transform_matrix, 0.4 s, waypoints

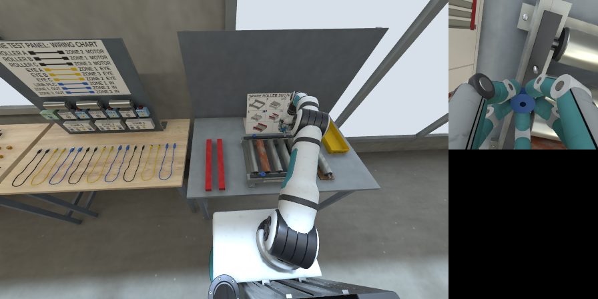R 728 -277 136, 1 0 -100, -77 64 -1, 21, tips 0 -18 147, 17 -6 146, 11 15 147, -12 15 147, -18 -6 147. Base. Camera 17 180 886, 60 -3 -80, -6 -100 0
matrix: -0.636 -0.772 0.008 0.728 -0.772 0.636 -0.001 -0.277 -0.004 -0.006 -1.000 0.136; gripper: 0.021; thumb: 0.000 -0.018 0.147; index: 0.017 -0.006 0.146; middle: 0.011 0.015 0.147; ring: -0.012 0.015 0.147; little: -0.018 -0.006 0.147
base: 0.000 0.000 0.000

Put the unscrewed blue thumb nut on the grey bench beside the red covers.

matrix: -0.901 -0.434 0.000 0.748 -0.434 0.901 -0.004 -0.169 0.001 -0.003 -1.000 0.139; gripper: 0.006; thumb: 0.000 -0.005 0.140; index: 0.001 -0.001 0.137; middle: -0.001 0.001 0.137; ring: 0.000 0.000 0.136; little: 0.000 -0.001 0.137
